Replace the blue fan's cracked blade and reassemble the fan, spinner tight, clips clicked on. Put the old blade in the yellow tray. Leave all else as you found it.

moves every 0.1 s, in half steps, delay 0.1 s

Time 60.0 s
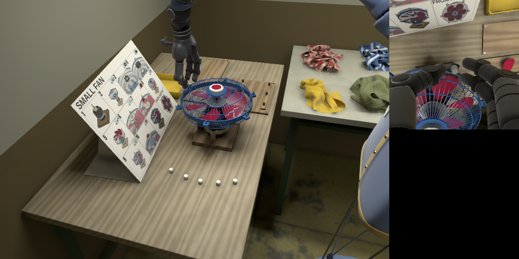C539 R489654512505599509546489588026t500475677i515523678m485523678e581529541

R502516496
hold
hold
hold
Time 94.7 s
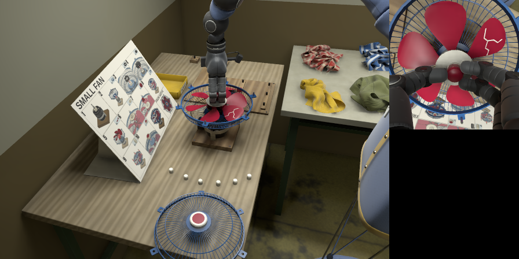C539 R514657488500600499519499402017t500479658i515519660m485519659e593532553

R501498497503404501500e499482487
R501498497503402501500
R501498497501402502500e503482486
R501498497500402500500
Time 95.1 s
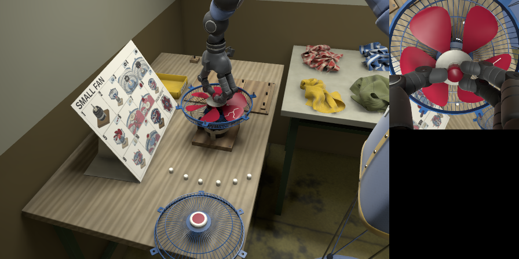C539 R514657488500600500579500439017t500479658i515519660m485519659e593528550

R501498497500404500500
R501498497501404502500e501484487
R502498499501404502500
R502498499501404502500e502482484
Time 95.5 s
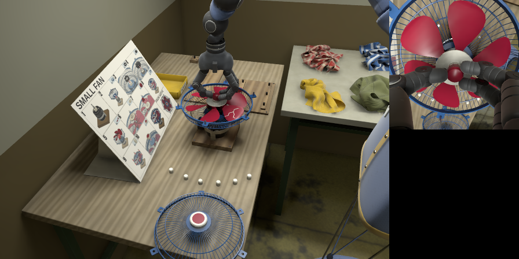C539 R514657487500600500600500506017t500479658i515519660m485518659e593524547

R502498499500404500500
R502498499500404500500e503482486
R502498499498402501500
R502498499499402503500e505482485
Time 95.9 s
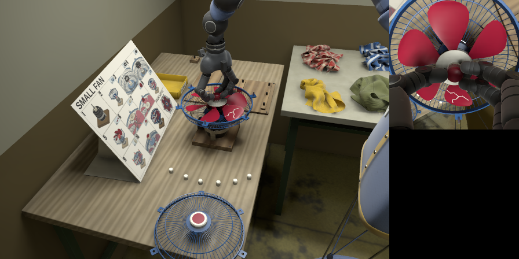C539 R514657487501600500571500570017t500479658i515519660m485518659e594519543

R502498499501402502500
R502498499500400500500
R502498499500400500500e505484485
R502498499500400500500
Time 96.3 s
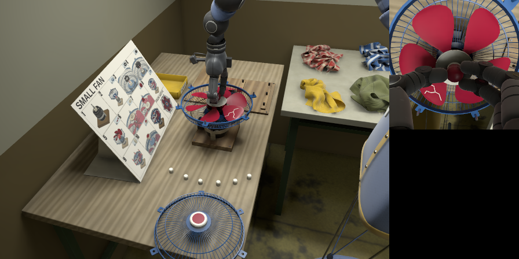C539 R514657487500600500506500600017t500479658i515518660m485518659e594515538

R502498499500398500500
R502498499498402501500e501510513
R502498499498410501500e498540542
R500498500500438500500e496538538
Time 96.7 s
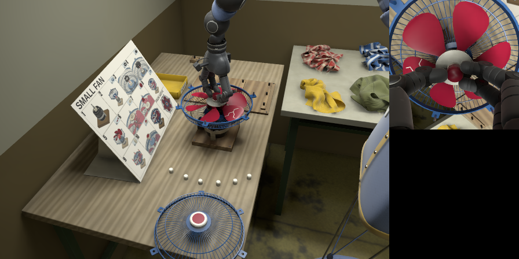C539 R514657487500600500440500580017t500479658i515519660m485518660e595516540

hold
hold
R501498497499500498500
hold
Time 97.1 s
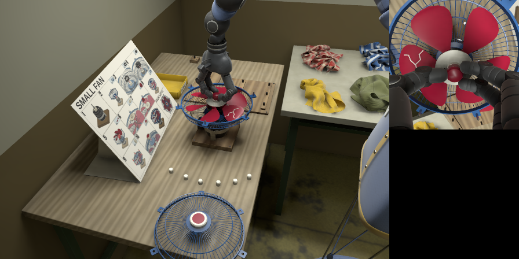C539 R514656487500600500430500571017t500479658i515518660m485518659e594518541

hold
Rt500509496i500491495m500492496
Rt500504499i500496498m500496499
Rt500499500i500501500m500501500
Rt500498500i500502500m500502500
Rt500497500i500503500m500503500
Rt500497500i500504500m500504500
Rt500495500i500506500m500506500
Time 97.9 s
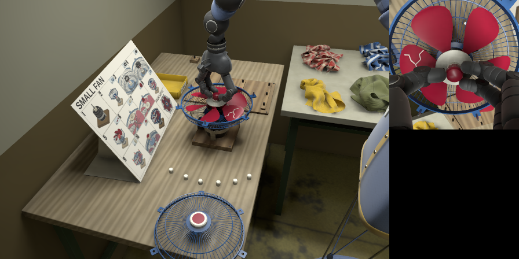C539 R514657487500600500430500572022t500476658i515520660m485520660e594518542

hold
Rt500498500
hold
hold
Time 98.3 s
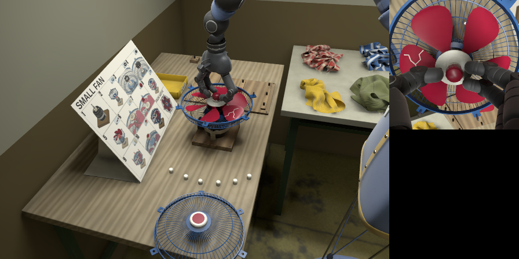C539 R514657487500600500430500572031t500472658i515526660m485525660e594518542

R501498497500526500500
R501498497500562500500e494538532
R501498497500584500500e492554543
R501498497500592500500
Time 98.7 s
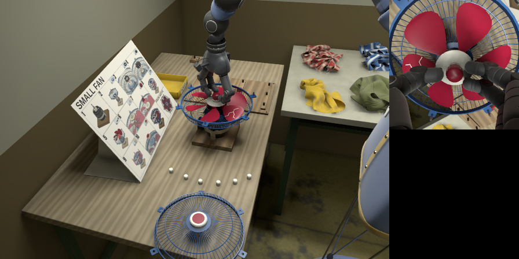C539 R514657487500600499462501592031t500472658i515526660m485526660e594524547

R501498497502596499500
R500498496502596499500
R500498496500598500500e495522515
R501498497500598500500
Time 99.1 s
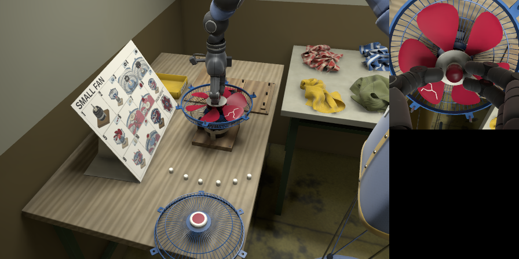C539 R514657487500600500532500595031t500472658i515526660m485526660e593529551

R501498497500596500500
R501498497502596499500e494522513
R499496498502598499500
R501498497500596500500e496518512
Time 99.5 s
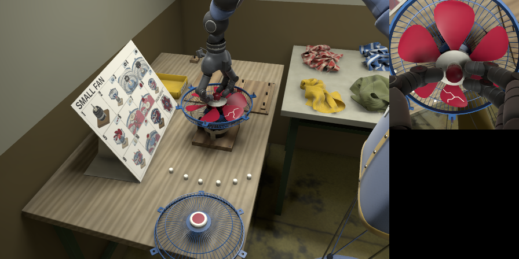C539 R514656488500600500587500550031t500472658i515526660m485526660e592533553

R502498499500596500500
R502498499500596500500
R501498497502594499500e498506501
R501498497502592499500e497498495
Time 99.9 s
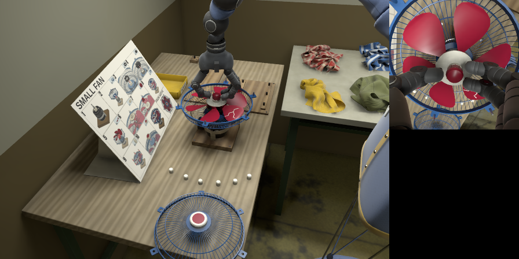C539 R514657488500600500598500482031t500472658i515526660m485526660e592536555

R501496494500590500500
R503498498500592500500e500520514
R503500501500596500500
R502498499500596500500e497518509
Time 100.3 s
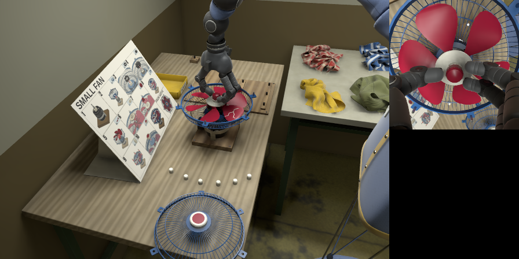C539 R514657488500600500564500423031t500472658i515526660m485526660e591538557

R502496496500596500500
R501496494502596499500
R502498496502598499500e494520509
R501498497500596500500
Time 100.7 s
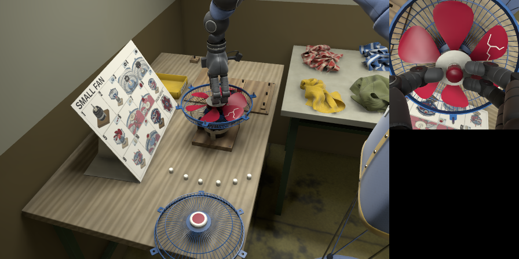C539 R514657488500600500498500400031t500472658i515526660m485526660e590542558

R502498496500596500500e500518512
R503498498500596500500
R502498496500598500500e498518508
R501498497500598500500
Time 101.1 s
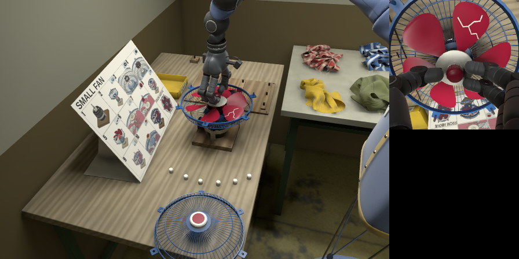C539 R514657488500600500433500426031t500472658i515526660m485526660e590545560

R501498497500596500500e499506503
R502498496500592500500e506470487
R502496496500580500500e506466484
R502494496500548500500
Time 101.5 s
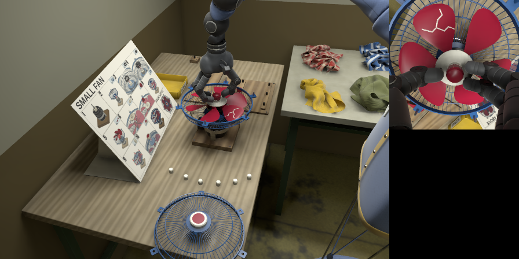C539 R514657488500600500401500483031t500472658i515526660m485526660e591541558

R501498497
hold
hold
Rt500507501i500495500m500496501
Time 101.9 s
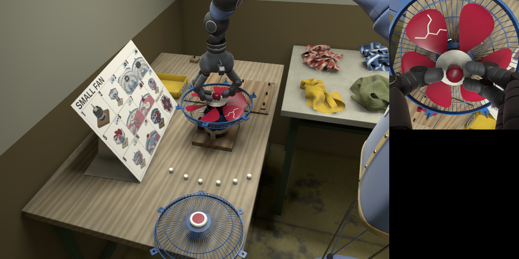C539 R514657488500600500400500491031t500472658i515526660m485526660e591541558

hold
Ri500495500m500495500
Rt500499500i500495500m500495500
Rt500500498i500499499m500499499
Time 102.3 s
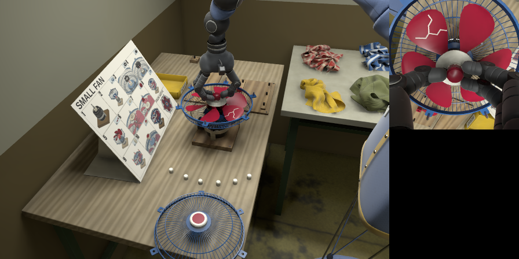C539 R514657488500600500400500490021t500477659i515520660m485520660e591541558

Rt500504497i500497498m500497498
Rt500509495i500494496m500494496
Rt500511494i500493496m500493496
Rt500509495
Rt500511496i500491497m500491497
R501496497500492500500
R501496497500462500500e502494496
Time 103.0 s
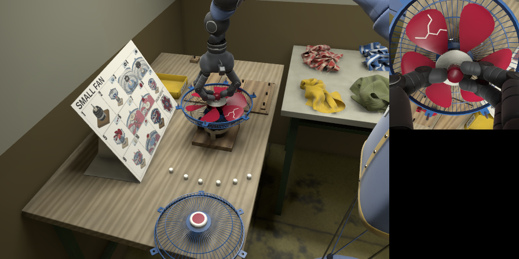C539 R514657488500600500401500490017t500479658i515519659m485519659e591541558

R501496497502428499500t500511495i500491496
R501496497502410499500e502486492
R499498498500406500500
R501498497500404500500e503486493
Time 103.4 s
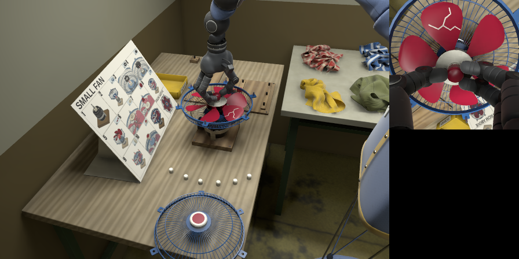C539 R514657488500600500419500441017t500479658i515519660m485519660e592538557

R501498497500402500500
R501498497502402499500e500484488
R501498497502404499500
R501498497502404499500e500482488
